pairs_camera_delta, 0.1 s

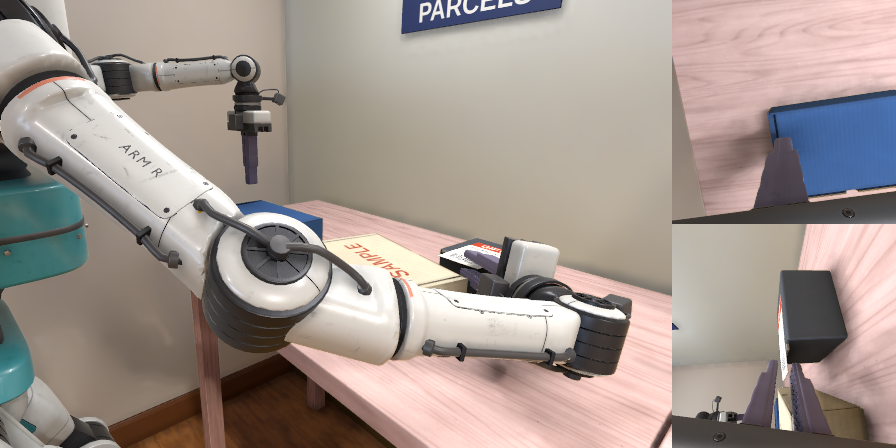R 211 63 643, -8 -15 98, -17 98 14, 18. L -212 -113 1043, -1 96 27, 67 20 -71, 0. Base. Camera 1110, 1 -96 -27

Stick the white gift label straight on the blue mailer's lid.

R: position x=+0 y=+0 z=+0 grip=-15 | L: position x=+0 y=+0 z=+0 | base forward=+0 left=+0 turn_left=+0.0
